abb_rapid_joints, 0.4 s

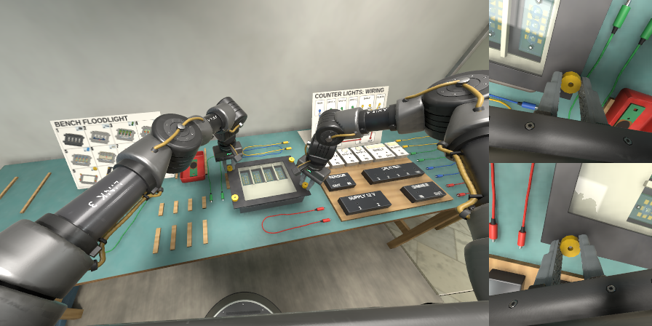R joints 99 29 -128 95 -56 5 -153, 537 -272 943, 0 0 -100, 79 62 0, 23. L joints 85 -15 -121 25 -72 24 150, 644 37 944, 0 0 -100, -24 97 0, 23. Torso joints 837. Base. Camera 129 -4 1532, 67 -3 -74, -5 -100 0
T_ROB_R: MoveAbsJ [98.9,29.3,-128.3,95.2,-55.5,4.5,-153.4], vmax, fine, tool0;
T_ROB_R: g_MoveTo 23.3;
T_ROB_L: MoveAbsJ [85.1,-15.5,-120.8,25.1,-71.7,24.1,149.9], vmax, fine, tool0;
T_ROB_L: g_MoveTo 23.3;
Set_torso [837.5];
Set_base [0.0,0.0,0.0];

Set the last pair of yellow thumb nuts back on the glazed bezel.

T_ROB_R: MoveAbsJ [97.8,29.8,-126.3,94.7,-57.2,3.9,-142.6], vmax, fine, tool0;
T_ROB_R: g_MoveTo 18.4;
T_ROB_L: MoveAbsJ [85.7,-15.1,-123.8,27.7,-69.2,26.2,141.5], vmax, fine, tool0;
T_ROB_L: g_MoveTo 18.5;
